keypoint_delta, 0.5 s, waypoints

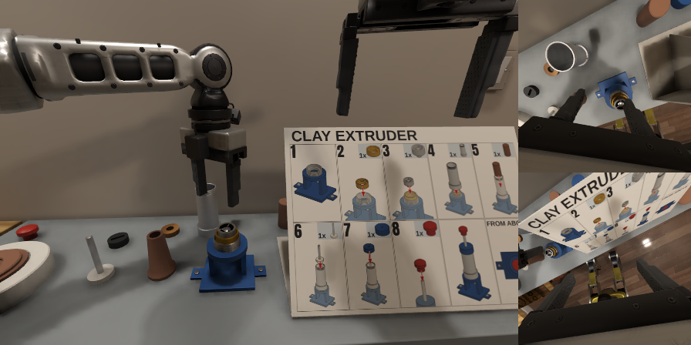R 155 9 237, 0 100 0, 98 0 -21, 110. L -79 171 351, 0 100 0, 84 0 -55, 70. Base. Head 12 20. Camera 318, 0 35 94, 100 0 0

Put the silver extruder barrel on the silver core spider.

R500500500 L455499589510500520491500482 B500500500
